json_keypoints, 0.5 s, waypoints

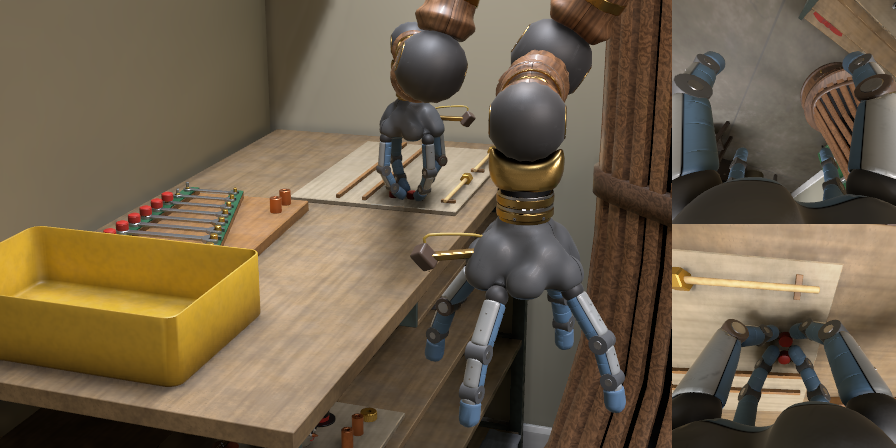R 86 -558 28, 0 0 -100, 100 1 0, 28, tips 0 -24 178, 25 0 179, 0 24 179, -24 0 179. L 477 328 105, 0 0 -100, 44 -90 0, 195, tips 0 110 179, 110 0 179, 0 -110 179, -110 0 179. Base. Camera 1157 1236 653, -43 -85 -32, -89 46 -2
{"right": {"points": [85.8, -558.1, 148.4, 61.9, -558.3, 28.4, 109.7, -557.8, 28.4], "thumb": [0.0, -23.7, 178.4], "index": [25.1, -0.1, 178.9], "middle": [-0.1, 23.7, 178.5], "ring": [-24.0, 0.2, 179.0]}, "left": {"points": [477.3, 328.5, 224.9, 524.2, 231.5, 105.0, 429.2, 424.8, 104.9], "thumb": [0.0, 109.7, 178.8], "index": [109.8, 0.0, 178.8], "middle": [0.0, -109.8, 178.8], "ring": [-109.8, 0.0, 178.8]}, "base": [0.0, 0.0, 0.000]}

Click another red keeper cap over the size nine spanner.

{"right": {"points": [86.4, -555.8, 147.7, 66.4, -555.9, 27.7, 106.4, -555.4, 27.7], "thumb": [0.0, -19.8, 178.4], "index": [19.1, -0.1, 178.9], "middle": [0.0, 19.7, 178.5], "ring": [-18.9, 0.2, 179.0]}, "left": {"points": [477.3, 328.5, 224.8, 524.2, 231.6, 104.8, 429.2, 424.9, 104.8]}, "base": [0.0, -0.1, 0.000]}
